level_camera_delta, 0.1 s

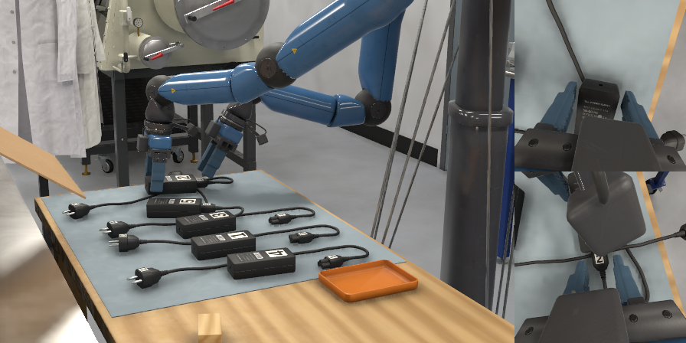R -126 543 1879, -48 86 -16, -31 0 95, 37. L -251 563 1838, -12 99 -4, -31 0 95, 65. Base. Camera 1445, 0 28 96, 100 0 0

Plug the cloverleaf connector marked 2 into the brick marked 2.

R502496501500500500500 L501485501500500500504 B500500500
